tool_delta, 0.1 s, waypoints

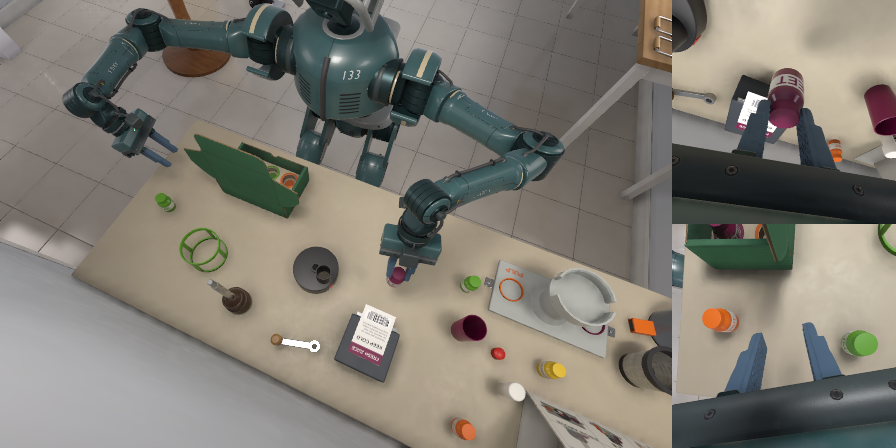R -447 704 520, 50 86 -7, -15 1 -99, 38. L 146 666 184, -8 94 -35, 98 0 -21, 28. Base. Camera 1612, 1 91 41, 100 -1 0

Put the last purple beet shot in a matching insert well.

R464581496501498498500 L550424449500501499496 B500500500
